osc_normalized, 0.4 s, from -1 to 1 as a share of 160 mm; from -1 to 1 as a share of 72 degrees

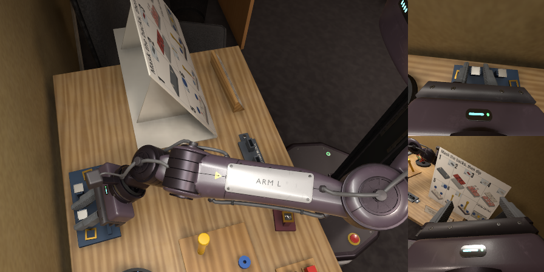R 467 -262 1169, 80 44 -41, 58 -73 36, 110. L 803 257 890, 75 17 -64, 22 -98 0, 33. Base. Camera 626 519 1607, -11 -52 -85, -99 9 7

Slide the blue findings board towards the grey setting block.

[0.000, 0.000, 0.000, 0.000, 0.000, 0.000, -1.00, -0.003, 0.000, -0.001, 0.000, 0.000, 0.000, 0.62, 0.000, 0.000, 0.000]
